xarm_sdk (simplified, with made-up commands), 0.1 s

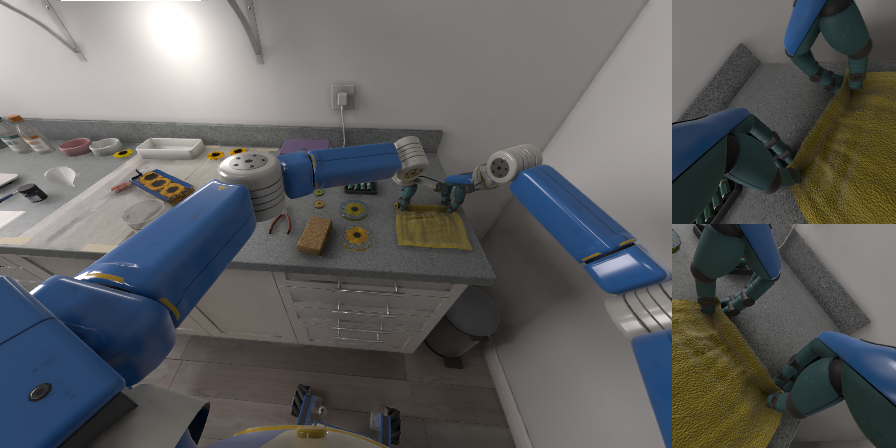R 706 -209 16, -3 -1 -100, 92 40 -3, 6, tips 15 34 125, 21 54 126, 4 57 125. L 689 -78 17, -4 1 -100, -98 19 4, 4, tips 15 -34 125, 21 -53 126, 4 -54 126. Base. Head 12 45. Camera 132 15 461, 69 15 -71, 21 -98 0
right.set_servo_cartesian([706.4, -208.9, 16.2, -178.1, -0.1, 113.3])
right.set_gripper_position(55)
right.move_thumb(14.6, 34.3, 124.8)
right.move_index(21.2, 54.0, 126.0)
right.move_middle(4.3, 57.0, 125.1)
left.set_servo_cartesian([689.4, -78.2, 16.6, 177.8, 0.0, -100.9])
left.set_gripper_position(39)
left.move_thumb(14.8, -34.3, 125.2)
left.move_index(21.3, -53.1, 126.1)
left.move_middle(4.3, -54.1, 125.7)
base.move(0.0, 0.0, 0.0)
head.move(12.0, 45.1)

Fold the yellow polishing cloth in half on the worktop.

right.set_servo_cartesian([706.0, -209.1, 19.4, -178.6, 0.0, 113.3])
right.set_gripper_position(0)
right.move_thumb(15.6, 40.7, 123.9)
right.move_index(21.2, 47.6, 124.5)
right.move_middle(4.3, 52.5, 125.1)
left.set_servo_cartesian([688.9, -78.0, 20.9, 178.2, 0.2, -100.9])
left.set_gripper_position(0)
left.move_thumb(14.8, -39.3, 124.2)
left.move_index(21.2, -46.9, 124.6)
left.move_middle(4.3, -48.7, 124.7)
base.move(0.1, 0.0, 0.0)
